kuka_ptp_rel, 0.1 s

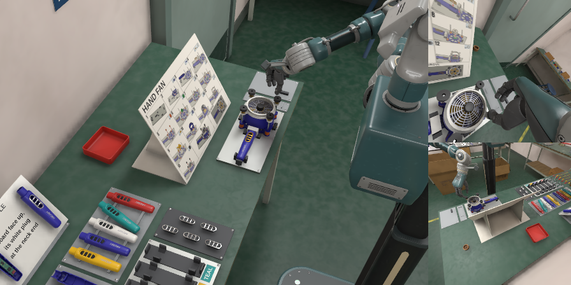R joints 105 91 -128 128 37 -78 104, 393 -406 898, 0 0 -100, 59 -80 0, 30, tips 15 25 124, 24 69 125, 7 69 125, -10 40 66, -22 39 59. Torso joints 710. Base. Camera 181 906 1963, 21 -66 -72, -94 -35 5

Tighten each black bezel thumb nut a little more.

PTP_REL {A1 -0.26, A2 1.03, A3 0.49, A4 -0.37, A5 -0.17, A6 2.99, A7 -4.38}
